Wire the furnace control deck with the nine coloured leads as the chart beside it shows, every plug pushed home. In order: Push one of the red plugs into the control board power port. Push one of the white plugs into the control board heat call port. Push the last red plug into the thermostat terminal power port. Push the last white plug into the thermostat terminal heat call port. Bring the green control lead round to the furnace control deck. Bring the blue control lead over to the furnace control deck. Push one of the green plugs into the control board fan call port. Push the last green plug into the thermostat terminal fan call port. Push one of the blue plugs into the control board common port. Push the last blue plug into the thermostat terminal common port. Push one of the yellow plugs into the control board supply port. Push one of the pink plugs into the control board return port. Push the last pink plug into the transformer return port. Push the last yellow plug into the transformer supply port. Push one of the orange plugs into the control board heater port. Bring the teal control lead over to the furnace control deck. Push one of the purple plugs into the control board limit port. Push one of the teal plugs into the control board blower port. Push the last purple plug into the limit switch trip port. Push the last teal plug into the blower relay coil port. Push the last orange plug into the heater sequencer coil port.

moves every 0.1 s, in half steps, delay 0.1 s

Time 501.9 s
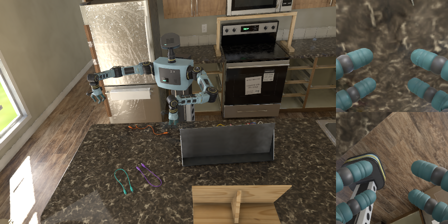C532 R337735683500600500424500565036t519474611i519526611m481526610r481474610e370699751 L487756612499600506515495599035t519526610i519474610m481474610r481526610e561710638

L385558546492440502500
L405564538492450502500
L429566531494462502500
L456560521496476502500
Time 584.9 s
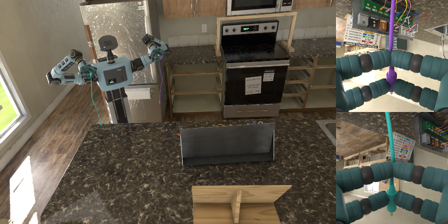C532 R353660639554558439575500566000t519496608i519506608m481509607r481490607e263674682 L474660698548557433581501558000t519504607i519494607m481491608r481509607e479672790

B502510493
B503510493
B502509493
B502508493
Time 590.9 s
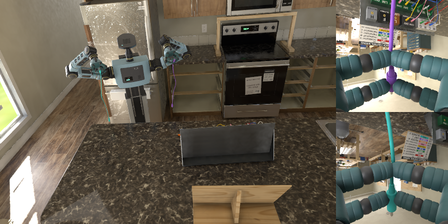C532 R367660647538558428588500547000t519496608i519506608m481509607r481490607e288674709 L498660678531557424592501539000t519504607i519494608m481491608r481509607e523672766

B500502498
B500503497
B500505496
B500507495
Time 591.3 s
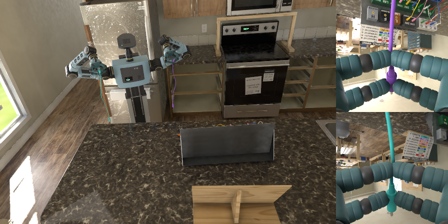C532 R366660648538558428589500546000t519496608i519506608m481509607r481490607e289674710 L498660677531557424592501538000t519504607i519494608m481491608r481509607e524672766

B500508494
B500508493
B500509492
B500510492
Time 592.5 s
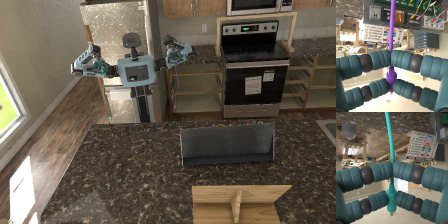C532 R370660653533558425591500540000t519496608i519506608m481509607r481490607e296674720 L503660673526557422595501532000t519504607i519494608m481491608r481509607e535672759

B500506495
B500504497
B500503498
hold
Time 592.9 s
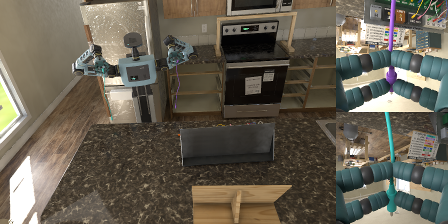C532 R371660654532558425592500539000t519496608i519506608m481509607r481490607e298674722 L504660672524557422595501530000t519504607i519494608m481491608r481509607e537672758

B500501499
B500501498
B500503497
B500504497
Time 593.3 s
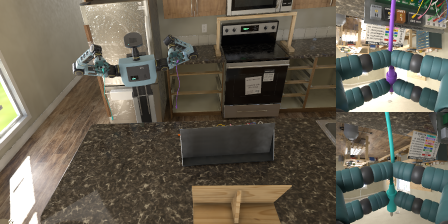C532 R371660654532558425592500539000t519496608i519506608m481509607r481490607e299674723 L504660672524557421595501530000t519504607i519494608m481491608r481509607e538672757

B500505496
B500506495
B500508494
B500509493
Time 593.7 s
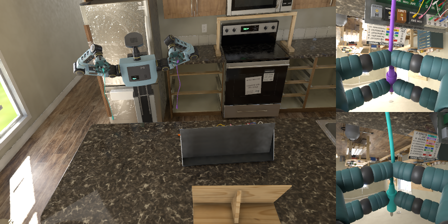C532 R371660655531558424593500537000t519496608i519506608m481509607r481490607e300674724 L505660671523557421596501529000t519504607i519494608m481491608r481509607e539672756

B500509492
B500510492
B500510491
B499510491
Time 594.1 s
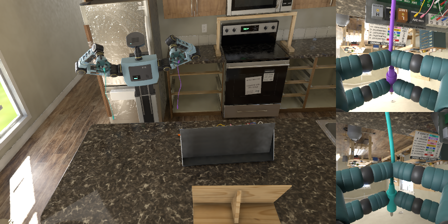C532 R373660656529558424594500535000t519496608i519506608m481509607r481490607e303674727 L507660669521557421596501527000t519504607i519494608m481491608r481509607e543672754

B499510492
B500510492
B500510492
B500509492
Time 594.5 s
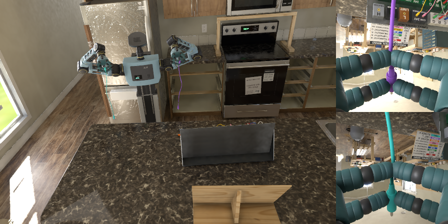C532 R374660658527558423594500533000t519496608i519506608m481509607r481490607e306674731 L508660668519557420597501524000t519504607i519494608m481491608r481509607e547672751

B500508493
B500507494
B500506495
B500505496
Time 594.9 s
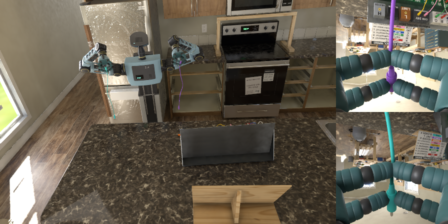C532 R375660659525558423595500531000t519496608i519506608m481509607r481490607e309674734 L510660666518557420598501522000t519504607i519494608m481491608r481509607e550672749

B500504497
hold
hold
B500501499
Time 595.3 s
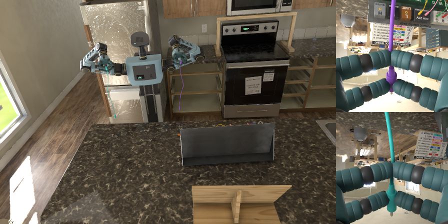C532 R376660660524558422595500530000t519496608i519506608m481509607r481490607e310674735 L510660666517557420598501521000t519504607i519494608m481491608r481509607e551672748

B500503498
B500504497
B500505496
B500506495
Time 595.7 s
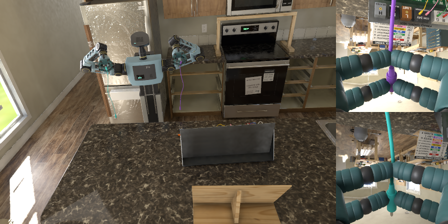C532 R375660660524558422596500529000t519496608i519506608m481509607r481490607e311674736 L510660665516557420598501520000t519504607i519494608m481491608r481509607e552672747

B500507494
B500508493
B500509493
B500510492
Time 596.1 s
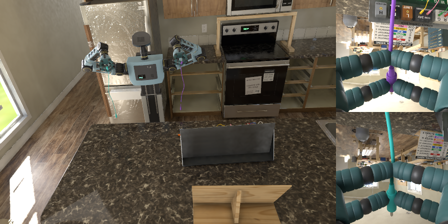C532 R377660661523558422596500528000t519496608i519506608m481509607r481490607e313674738 L511660664515557419598501519000t519504607i519494608m481491608r481509607e554672745

B500510491
B500510491
B500510492
B500510492
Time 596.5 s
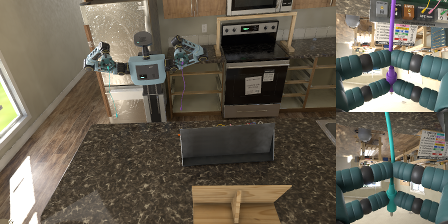C532 R378660663521558421597500525000t519496608i519506608m481509607r481490607e316674741 L513660662513557419599501516000t519504607i519494608m481491608r481509607e558672742

B500510492
B500509492
B500508493
B500508494
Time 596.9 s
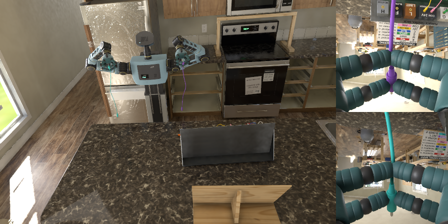C532 R380660664519558421597500523000t519496608i519506608m481509607r481490607e320674744 L514660660511557419599501514000t519504607i519494608m481491608r481509607e561672739

B500507495
B500505496
Li500519482 B500503497
B500502498
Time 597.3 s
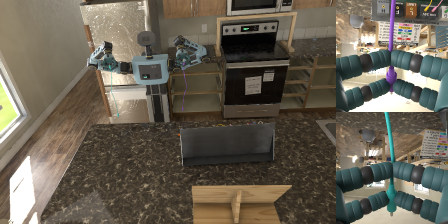C532 R381660665517558420598500521000t519496608i519506608m481509607r481490607e322674746 L516660659510557418599501512000t519504607i519494608m481491608r481509607e564672737

hold
B500501499
B500502498
B500504497
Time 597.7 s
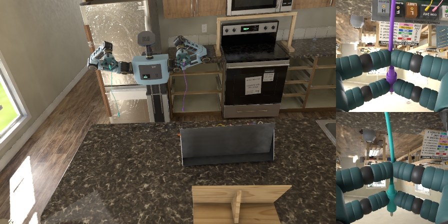C532 R381660665517558420598500521000t519496608i519506608m481509607r481490607e323674746 L515660659509557418599501512000t519504607i519494608m481491608r481509607e564672737

B500505496
B500506495
B500507495
B500508494
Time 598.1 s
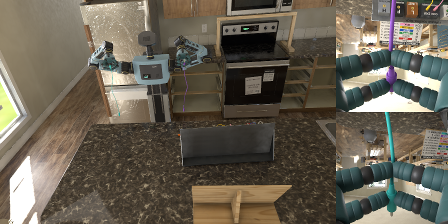C532 R382660666516558420598500520000t519496608i519506608m481509607r481490607e324674748 L516660658508557418599501511000t519504607i519494608m481491608r481509607e566672735

B500509493
B500509492
B500510491
B500510491
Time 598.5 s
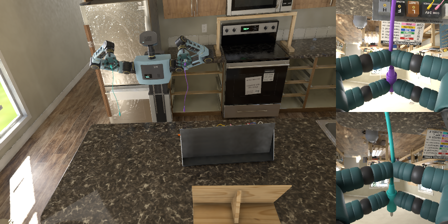C532 R383660667514558420598500518000t519496608i519506608m481509607r481490607e328674750 L517660656507557418600501509000t519504607i519494608m481491608r481509607e568672732

B500510492
B500510492
B500510492
B500509492
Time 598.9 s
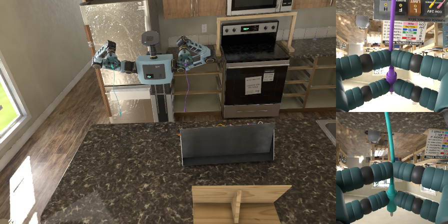C532 R385660669512558419599500515000t519496608i519506608m481509607r481490607e331674753 L518660654504557418600501506000t519504607i519494608m481491608r481509607e572672729

B500509493
B500508493
B500507494
B500505496
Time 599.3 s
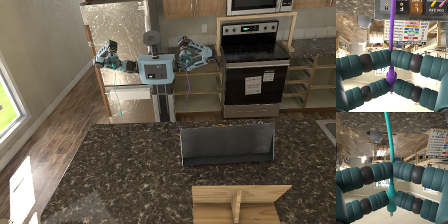C532 R386660670511558419599500513000t519496608i519506608m481509607r481490607e335674755 L520660652503557418600501504000t519504607i519494608m481491608r481509607e574672726

B500504497
B500503497
hold
hold
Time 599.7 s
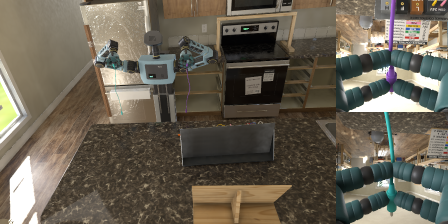C532 R387660670510558419599500512000t519496608i519506608m481509607r481490607e336674756 L520660651502557418600501502000t519504607i519494608m481491608r481509607e576672724

B500501499
B500503498
B500505497
B499506496
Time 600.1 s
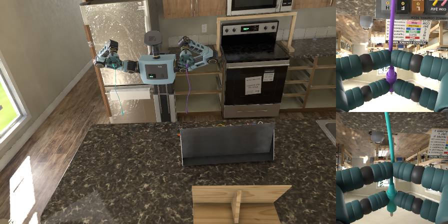C532 R387660671509558419599500511000t519496608i519506608m481509607r481490607e337674757 L520660651501557418600501502000t519504607i519494608m481491608r481509607e576672724

B499506494
B500507493
B500509493
B500510492
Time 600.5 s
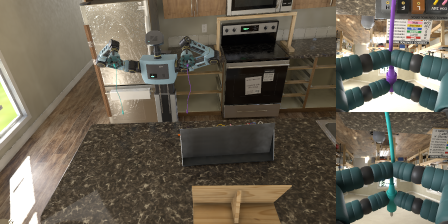C532 R388660672508558419600500510000t519496608i519506608m481509607r481490607e339674759 L521660650500557418600501500000t519504607i519494608m481491608r481509607e578672722

B500510492
B500510492
B500510492
B500510491
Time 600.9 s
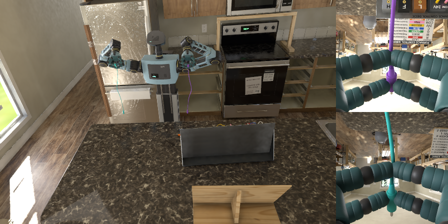C532 R390660673506558419600500507000t519496608i519506608m481509607r481490607e343674761 L522660647498557418600501498000t519504607i519494608m481491608r481509607e581672718

B500510491
B500510492
B500509493
B500508493
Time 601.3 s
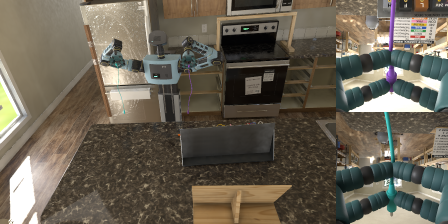C532 R391660674504558419600500505000t519496608i519506608m481509607r481490607e347674763 L523660645496557418600501495000t519504607i519494608m481491608r481509607e584672714

B500507494
B500506495
B500505496
B500504497
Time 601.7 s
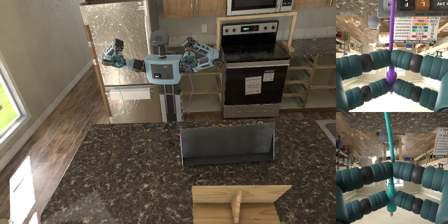C532 R393660675502558419600500503000t519496608i519506608m481509607r481490607e350674765 L524660644494557418600501494000t519504607i519494608m481491608r481509607e586672712

hold
hold
B500501499
B500502498
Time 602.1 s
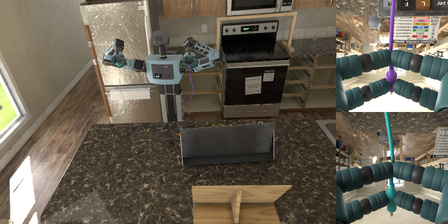C532 R394660675502558419600500502000t519496608i519506608m481509607r481490607e351674765 L524660643494557418600501493000t519504607i519494608m481491608r481509607e586672711

B500503497
B500505496
B500507495
B500507494
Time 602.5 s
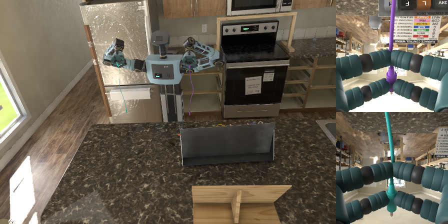C532 R393660676501558418600500501000t519496608i519506608m481509607r481490607e352674766 L524660643493557418600501492000t519504607i519494608m481491608r481509607e587672710

B500508493
B500509492
B500510492
B500510492
